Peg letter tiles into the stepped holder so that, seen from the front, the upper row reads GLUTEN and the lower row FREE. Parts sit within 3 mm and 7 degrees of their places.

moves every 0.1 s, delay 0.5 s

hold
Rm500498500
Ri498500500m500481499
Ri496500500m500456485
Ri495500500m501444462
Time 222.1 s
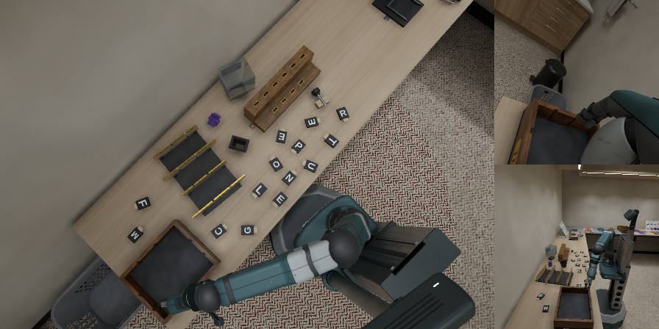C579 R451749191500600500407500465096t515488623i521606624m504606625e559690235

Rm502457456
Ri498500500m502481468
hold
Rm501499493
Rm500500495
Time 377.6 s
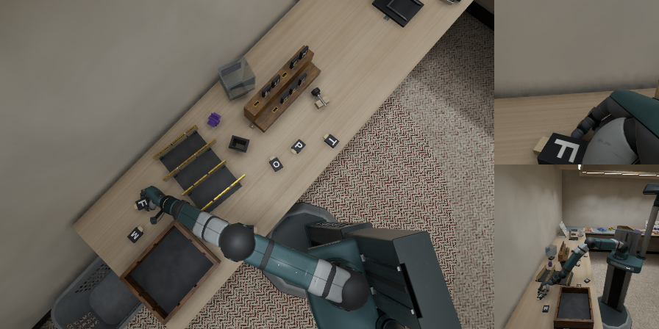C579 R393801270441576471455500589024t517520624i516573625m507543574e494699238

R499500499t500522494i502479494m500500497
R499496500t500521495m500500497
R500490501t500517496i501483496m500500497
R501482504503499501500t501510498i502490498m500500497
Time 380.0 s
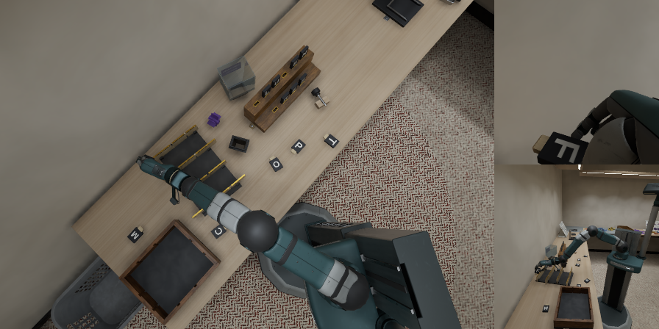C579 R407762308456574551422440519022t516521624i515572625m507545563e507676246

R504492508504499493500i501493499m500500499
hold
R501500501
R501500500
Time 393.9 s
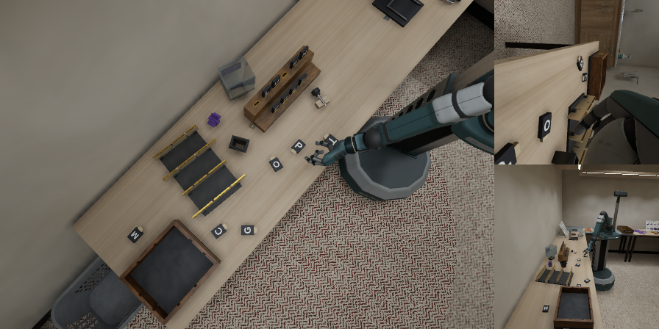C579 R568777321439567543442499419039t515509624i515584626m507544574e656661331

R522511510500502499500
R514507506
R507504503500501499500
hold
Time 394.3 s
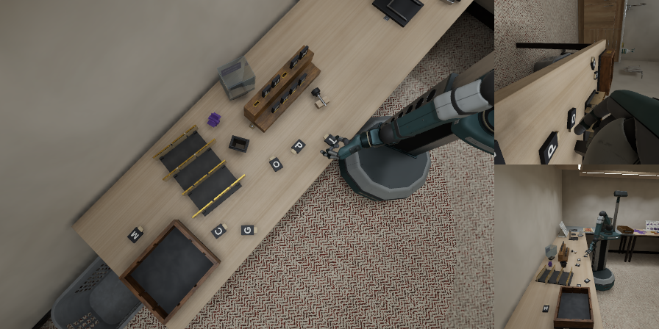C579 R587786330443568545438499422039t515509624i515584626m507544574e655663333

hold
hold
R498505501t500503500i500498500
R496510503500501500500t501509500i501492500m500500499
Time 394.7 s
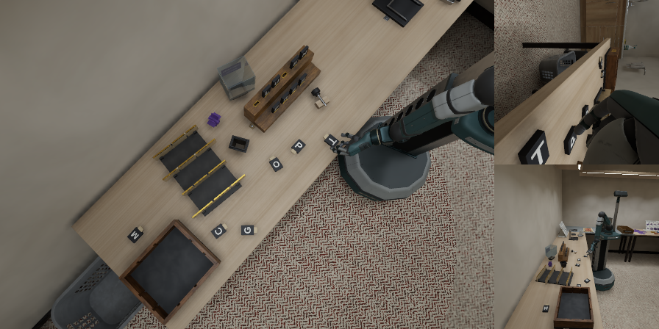C579 R595791333444569546436500423039t515509624i515584626m507544574e653664334

R495515504t500504500i500497500m499500500
R495519504500501500500t501511499i501490499m500500498
R496518503t500498500i500502500m500500501
R498514502t500503500i500495500
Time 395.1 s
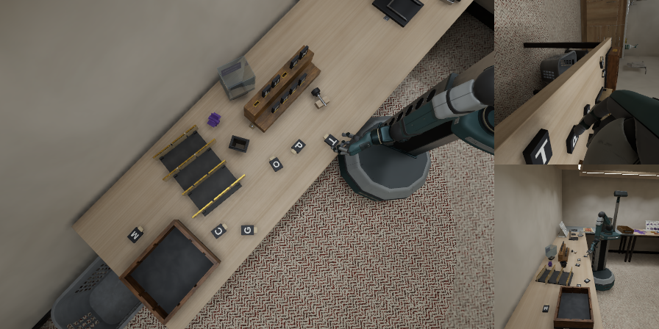C579 R595792334445569546436500423039t515510624i515584626m507544574e653665334

R500509501t499502500i499496500
R501506500t499504500i499495500
R500502500t500504500i500495500
Rt500504500
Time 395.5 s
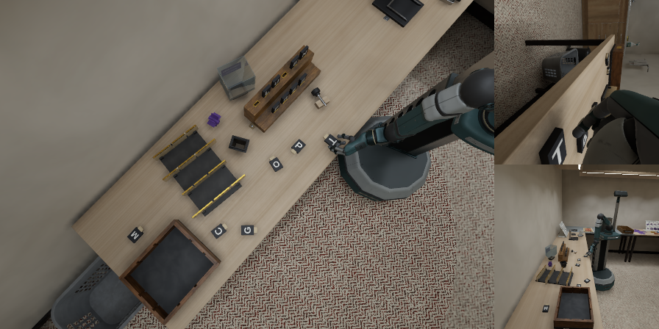C579 R593799335446569547435500424026t516519624i516576625m506544573e648672335

Rt501503500i501495499
Rt501513498i502486497m500500498
Rt502521495i503478494m500500497
R500496500t502518496i502482496m500500497
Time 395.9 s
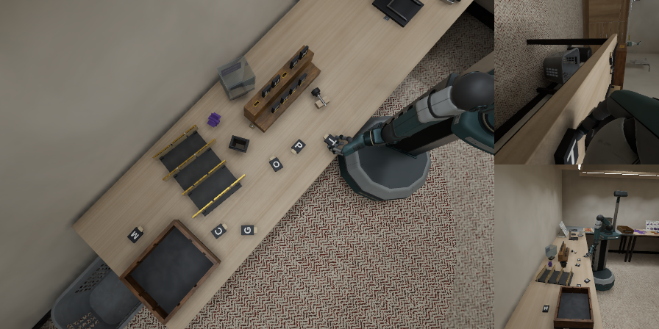C579 R593802335445569547435500424023t515520624i515573626m506544574e646674335

R499489500499501500500t502519496i502481495m500500497
R496478501497502502500t501512498i501487498m500500497
R491470502494504504500t501507499i501493499m500500497
R484463503490507507500t501506499m500500497
R478460505486510509500t500505499i501494499m500500497
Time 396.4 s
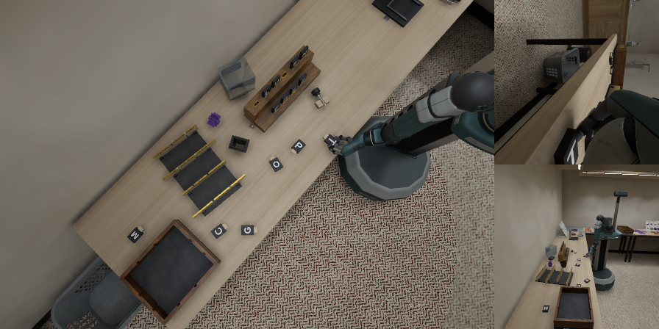C579 R593801335446569547435500424021t515521624i515570625m507544572e647674335

R473462506482512510500i501495499m500500497
R469464507479512511500t500505499m500500499
R467467508478512511500
R467469508478511510500m500500501
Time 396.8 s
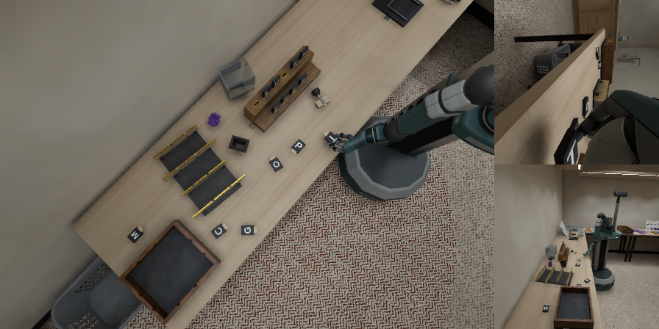C579 R589789336444570544430489429022t515521624i515571626m507544568e652665336

R468469509477510509500t500506499i500494499
R468470509477510508500t500507499
R467470509477509506500t501507499m500500499
R467470510477508504500
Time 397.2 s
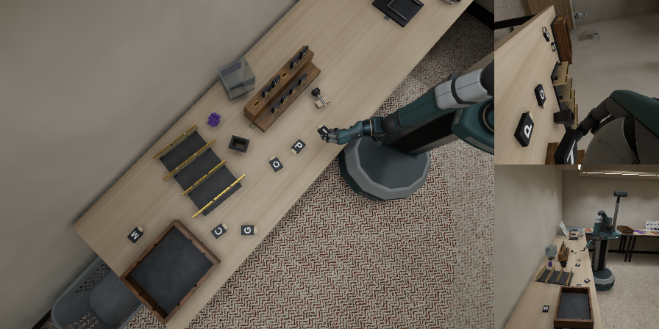C579 R576773338441574533423460451022t515520624i515571626m507544566e656660339

R468470511477508503500
R467470511477508502500
R467470511477508500500
R467470512477508499500t500507499i501493499
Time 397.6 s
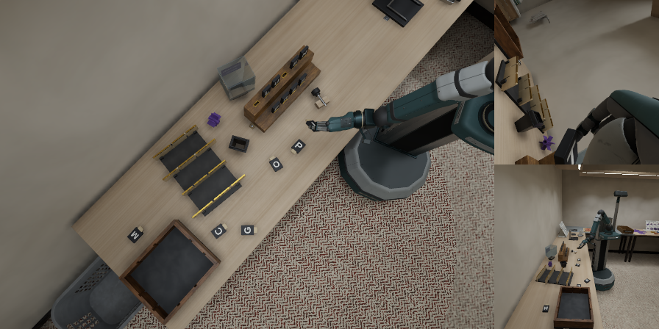C579 R561760341436575515423439481022t515520624i515571625m507544566e658659342

R468470512477508497500t500508499i501492499m500501499
R468471512477508496500t500510498i501491498m500501498
R471473512479508495500t500511499i501490498
R476477511482507495500t501511498i502489497
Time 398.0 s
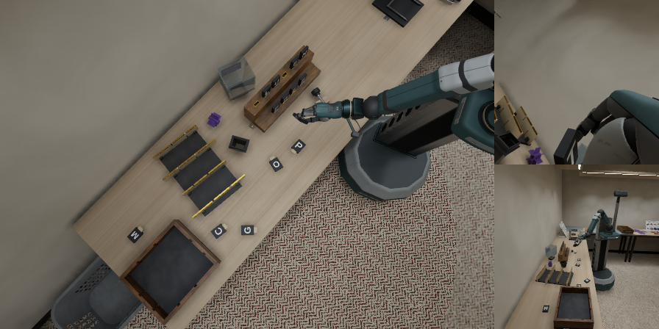C579 R546747345436576496424436512022t515520624i515571625m507544565e659658345

R483483508488505496500t501512498m500500499
R489489505493503498500t501509498i501491498
R495495503496502499500t500507499i500494499
Rt500506499i500495499m500500501
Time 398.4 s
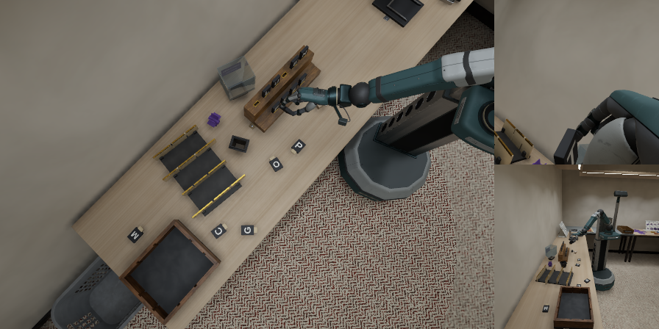C579 R533735349439576478423451541022t515520624i515571625m507545564e658658347

Rt501507499m500500502
Ri501494499
hold
B504500500
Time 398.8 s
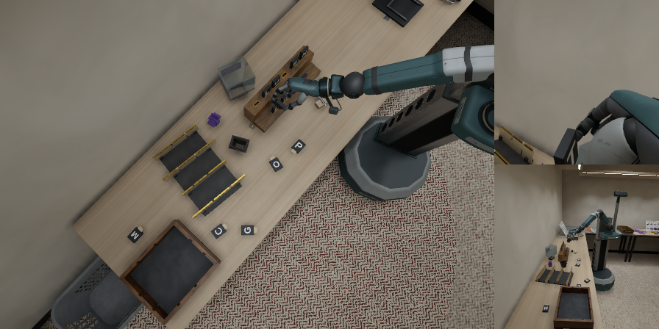C579 R527729351441575471424461552023t515520624i515571625m507545563e657659347

B512500500
B521500502
B529500504
B536500506
B544501506
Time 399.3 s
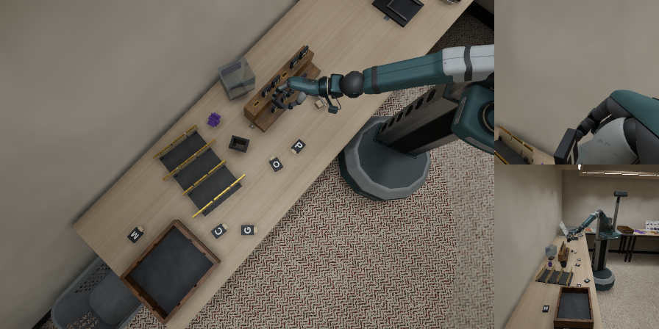C579 R527729351441575471424461552023t515520624i515571625m507545565e657659347

B550501506
B556501504
B561501502
B565501502
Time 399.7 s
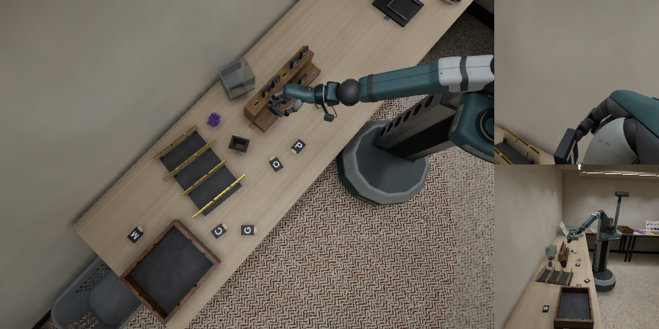C579 R522729341441575471424461552023t515520624i515571625m507545565e652659336

B567501502
B569501502
B570501501
B570500501
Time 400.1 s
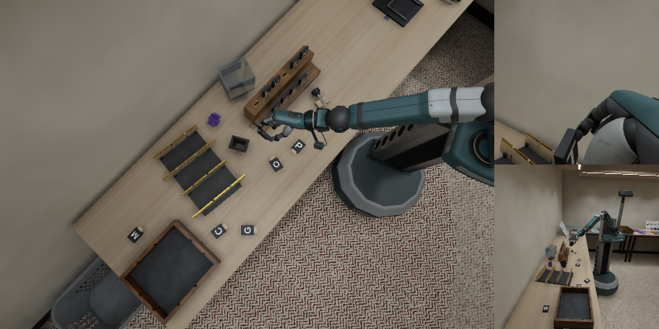C579 R513729316441575470424461551023t515520624i515571625m507545565e643659314

B569500501
B566500502
B563500502
B559500502
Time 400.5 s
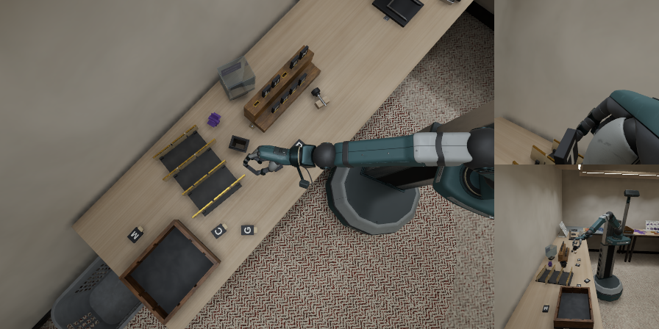C579 R501729287441575470423461551023t515520624i515571625m507545565e631659285

B553500502
B547500502
B541500501
B533500501
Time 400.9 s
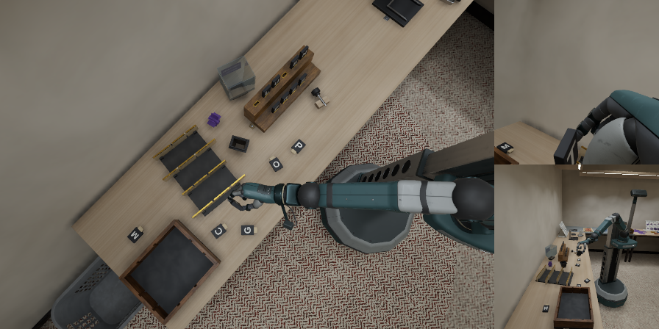C579 R489729259442575470423461550023t515520624i515571625m507545565e620659258

B525500501
B517500500
B509500500
B503500498
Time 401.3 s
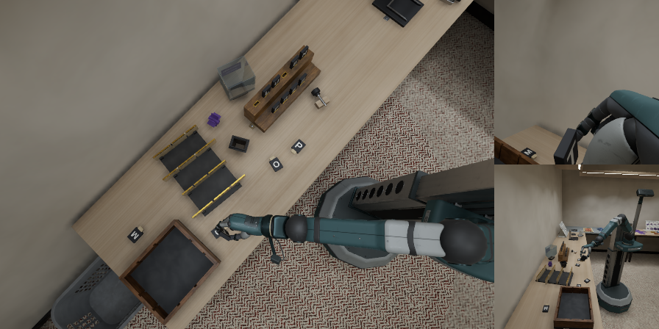C579 R481729238442575470423461550023t515520624i515571625m507545565e611659238

B504500492
B509500484
B514500477
R499500499 B519500471
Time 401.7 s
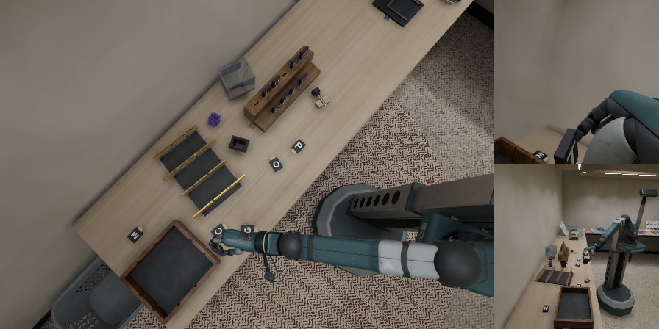C579 R478730230442575469423461550023t515520624i515571625m507545565e608659230

B523500464
R500500501 B527499457
B531499451
B535499447
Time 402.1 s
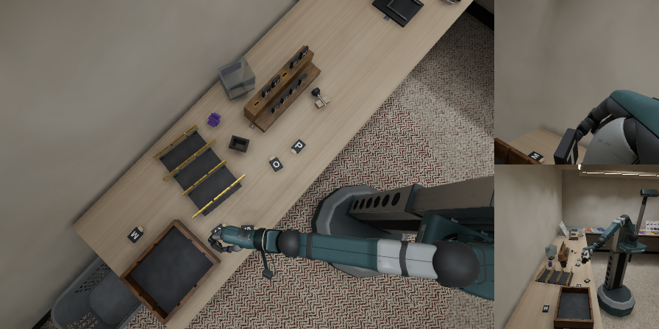C579 R477729235441575472425461553023t515520624i515571625m507545565e607659230

B538498441
R500500500 B541498434
B544497431
R500500501 B547497428
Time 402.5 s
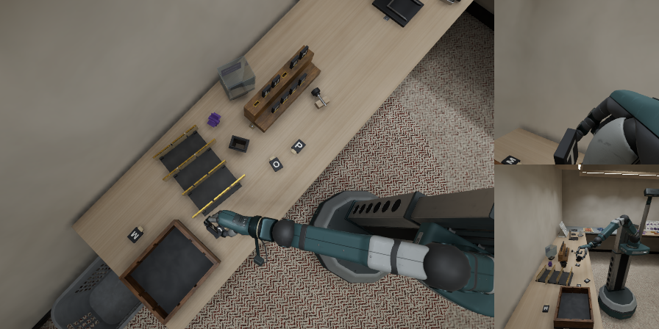C579 R473729250437575480432461562023t515520624i515571625m507545565e601659229

Rt500507499i501493499 B549497425
B550496423
B552496419
B553496419
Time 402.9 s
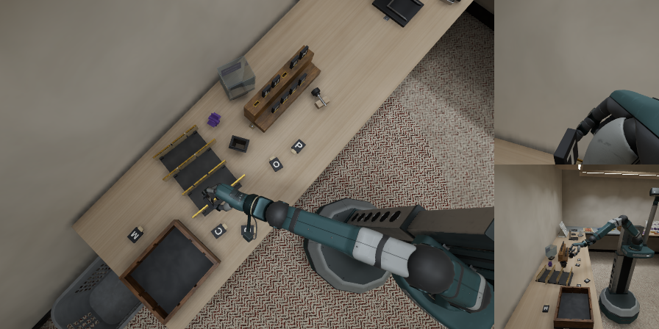C579 R470729274435575492445461574023t515520624i515571625m507545565e592659228

B554496418
B554496417
B554495417
B553495418
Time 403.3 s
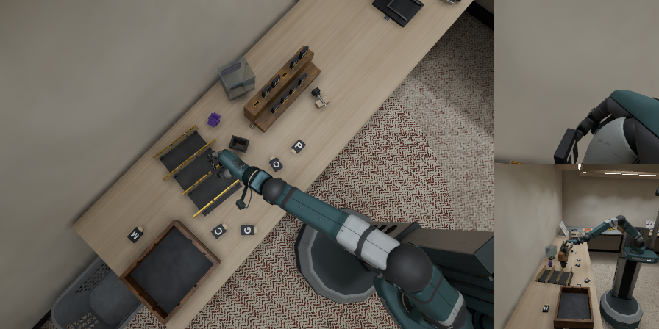C579 R474729303435575508465461585023t515520624i515571625m507545565e581659230

B552496421
B551496424
B549496425
B547496428
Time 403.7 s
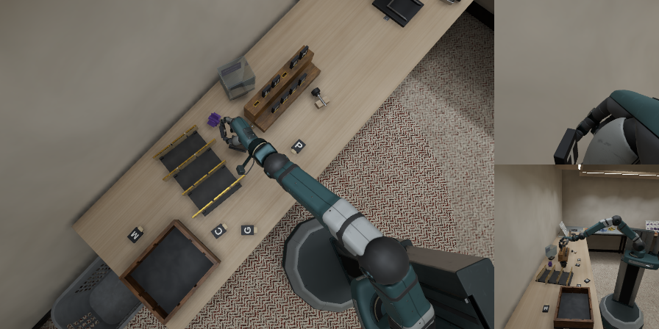C579 R484729332439575524487461591023t514520624i515571625m507545565e569659234

B544496433
B541497438
R500500500 B538497444
B535497448
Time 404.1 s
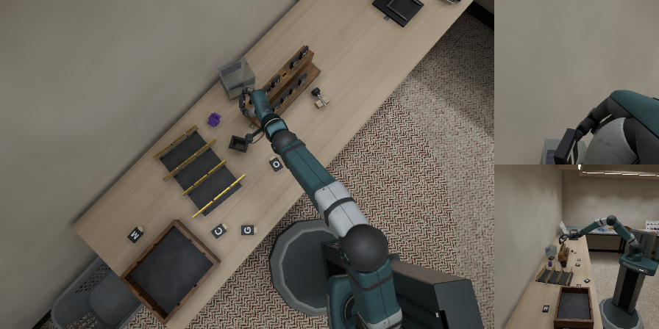C579 R501729356446575538510461591023t514520624i515571625m507545565e560659241

Rt501507499 B531498453
R500500500i500494499 B527498460
B523498466
B519498473
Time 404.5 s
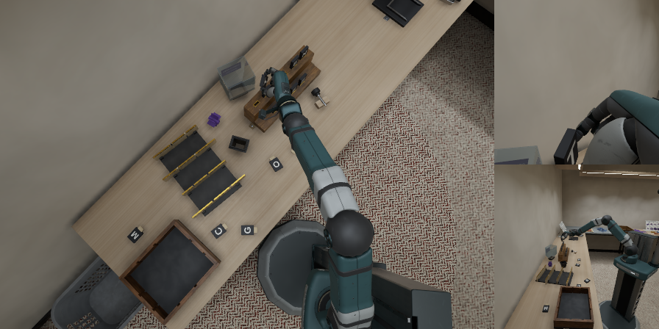C579 R518729373455575548527461588023t514520624i515571625m507545565e553659248

Ri501493499 B514499481
R500499499i501494499 B509499487
R499499499 B505499492
Rt501506499
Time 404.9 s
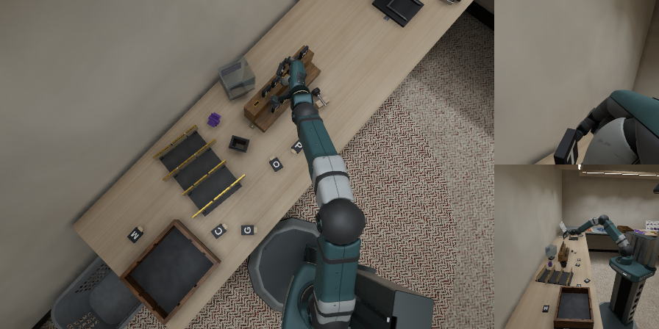C579 R532729382462575554539461583023t515520624i515571625m507545565e550659253

R500500500
hold
hold
hold
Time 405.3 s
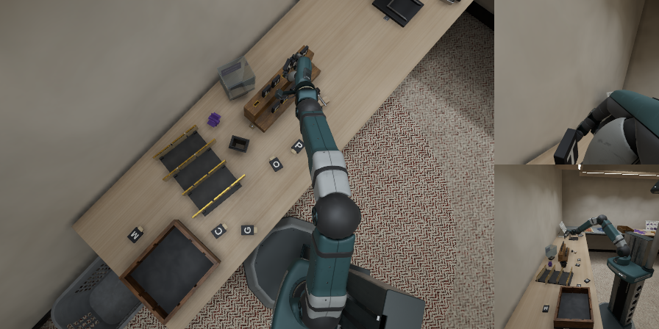C579 R536729385464575555542461582023t515520624i515571625m507545565e548659255

hold
hold
hold
hold
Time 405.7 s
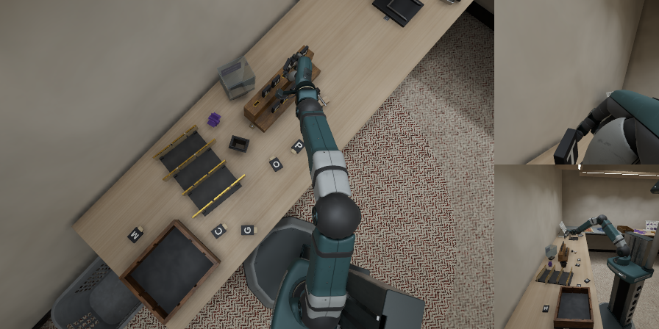C579 R536729385464575555542461582023t515520624i515571625m507545565e548659255

R501506502499501502500 B500500500
R503513505497502505500
R506524511495505509500
R509534516493507512500
R511543520490509515500
